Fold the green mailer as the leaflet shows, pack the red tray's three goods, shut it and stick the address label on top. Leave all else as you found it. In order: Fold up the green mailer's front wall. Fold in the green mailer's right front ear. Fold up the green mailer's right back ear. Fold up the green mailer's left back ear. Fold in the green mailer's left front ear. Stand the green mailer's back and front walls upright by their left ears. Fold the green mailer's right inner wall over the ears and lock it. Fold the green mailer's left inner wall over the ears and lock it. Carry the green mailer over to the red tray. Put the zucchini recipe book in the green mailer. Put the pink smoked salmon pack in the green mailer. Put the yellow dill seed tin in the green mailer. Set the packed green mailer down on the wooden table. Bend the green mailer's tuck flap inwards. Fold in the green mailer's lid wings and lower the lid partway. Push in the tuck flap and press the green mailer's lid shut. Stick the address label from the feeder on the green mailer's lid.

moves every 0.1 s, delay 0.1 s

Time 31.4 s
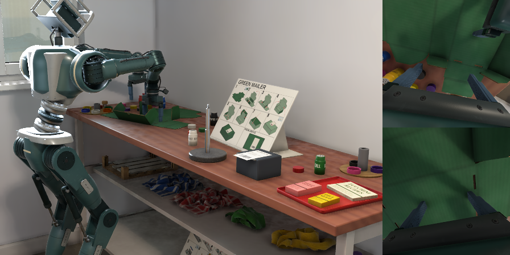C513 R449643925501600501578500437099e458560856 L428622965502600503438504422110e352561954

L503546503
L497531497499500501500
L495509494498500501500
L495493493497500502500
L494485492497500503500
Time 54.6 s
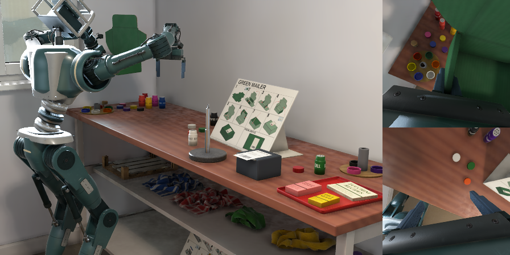C513 R475579865500600500596501471110e466539791 L380579962536585537572500431009e288543957

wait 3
B500499500
B500497500
B499496499
B499495499
B499493499
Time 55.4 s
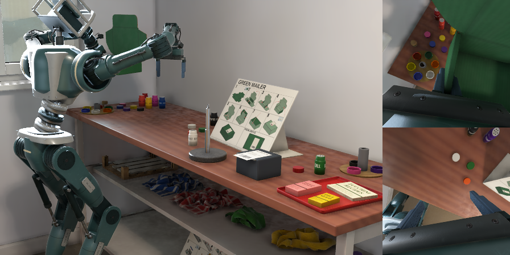C513 R475579864500600500596500471110e467539790 L381579961536586537572500431009e289543956

B499492499
B498490499
B498489499
B498488499
B498487498
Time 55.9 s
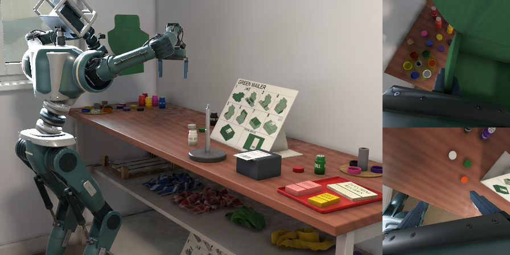C513 R478579859500600501596500471110e469539786 L384579957536585537572500430009e292543953

B498485498
B498484498
B497482498
B497481498
B497480498
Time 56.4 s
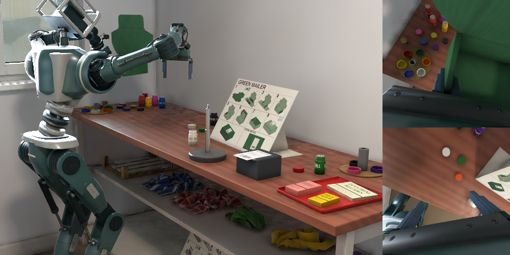C513 R484579852500600500595500470110e474539778 L391579950537586537571500430009e298543946

B497479497
B496478497
B496477497
B496475497
B496474497
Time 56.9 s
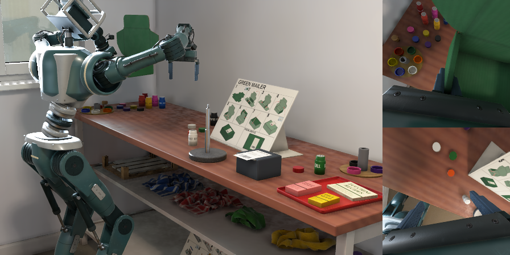C513 R491579841500600501595500469110e481539767 L399579940537585536571500429009e307543937

B496473497
B496472496
B495471496
B495470496
B495469497
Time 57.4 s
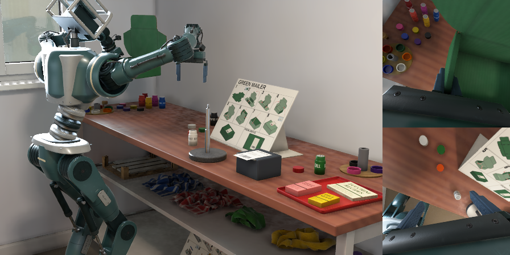C513 R501579827500600500595500468110e490539753 L410579927537586536570500428009e317543926

B495468496
B495467496
B495466496
B495466496
B494466496
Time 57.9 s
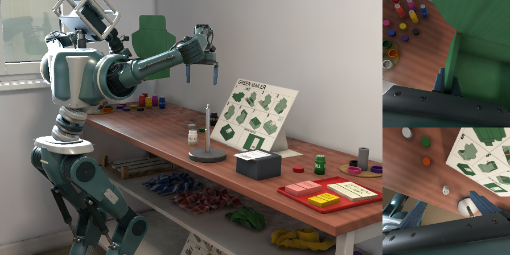C513 R512579810500600501594500467110e499539737 L422579912538585535568500427009e330543912

B494465496
B494463495
B494463495
B494462495
B494462496
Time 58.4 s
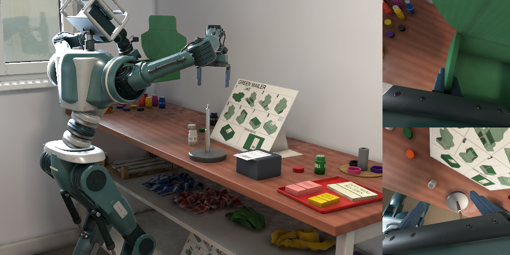C513 R523579791500600501594501465110e510539718 L436579894539585535567500426009e343543896

B494462496
B494461495
B494461495
B494460495
B494460495
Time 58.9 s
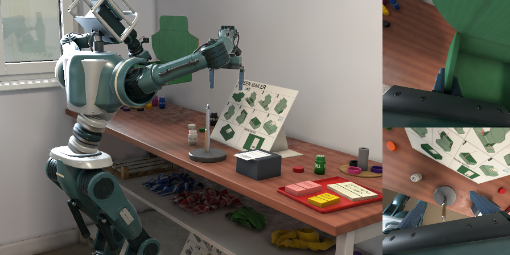C513 R534579773500600501593500463110e521539698 L449579878539585534566500425009e358543879

B494460495
B493460495
B493459495
B494459495
B494459495
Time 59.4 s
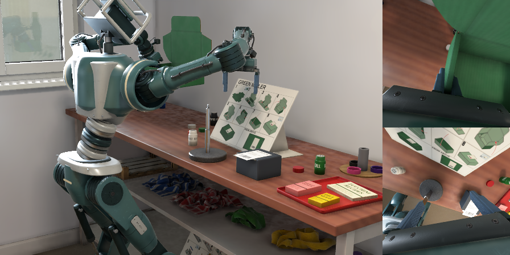C513 R548579749500600501592501461110e532539677 L464579856540585533564500423009e372543861

L500500500499500500500 B493460495
B493459495
B494459495
B494460495
B494460495
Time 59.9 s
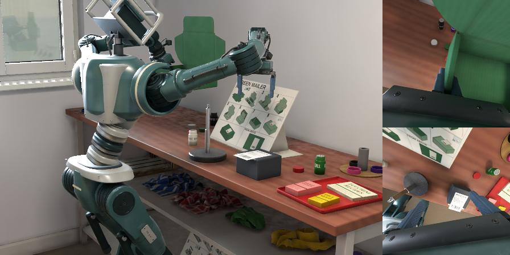C513 R560579727500600501592500460110e543539655 L479579835540586532563499422009e387543842

B494460495
B493460495
B493461496
B494462496
B494462495
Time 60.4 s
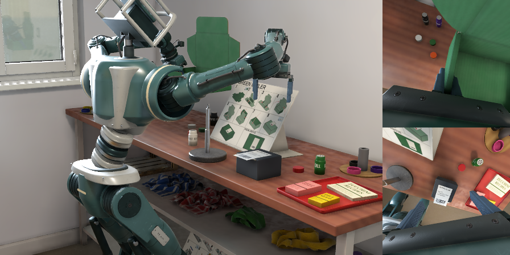C513 R572579705500600501591501458110e553539634 L492579815541586531561500421009e400543823

B494462495
B494463496
B494464496
B495464495
B495465495
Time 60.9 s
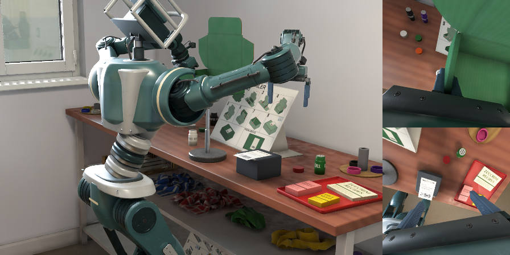C513 R582579685500600501590501456110e562539613 L504579796541586531560499420009e413543806

B495465496
B494466496
B494467496
B495468496
B495468496
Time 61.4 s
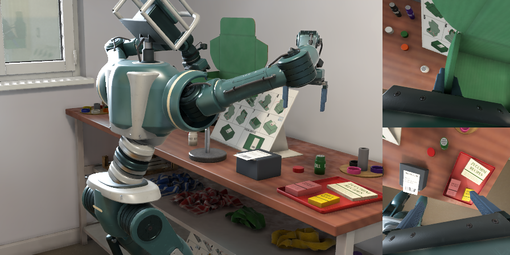C513 R591579665500600501589501455110e570539595 L516579778542586530559499419009e424543789

B495470496
B496471497
B496472497
B496472497
B496473496
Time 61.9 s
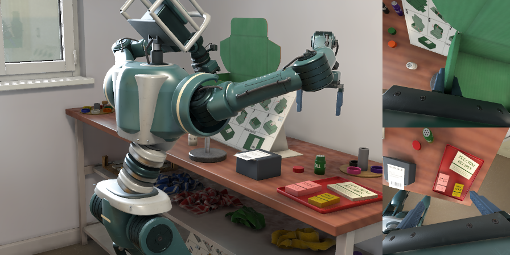C513 R599579649500600501589501454110e577539578 L525579762542586529558499418009e434543775

B496475497
B496476497
B496477497
B496478497
B497480498
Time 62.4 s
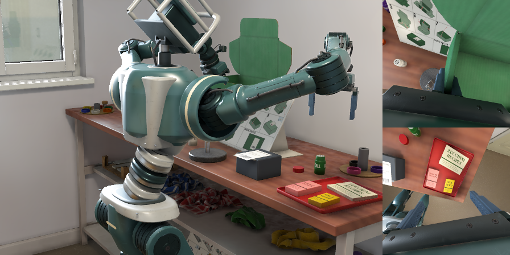C513 R606579634500600501588500453110e583539564 L533579749543586529557499418009e442543763

B497481498
B497482498
B497483498
B498484498
B498486498
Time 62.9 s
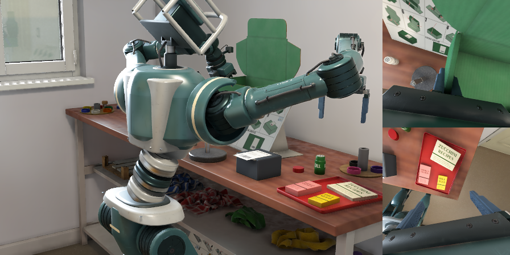C513 R610579625500600501588501452110e587539554 L538579740543586528556499417009e447543753

B498487498
B498489499
B499490499
B499491499
B499493499
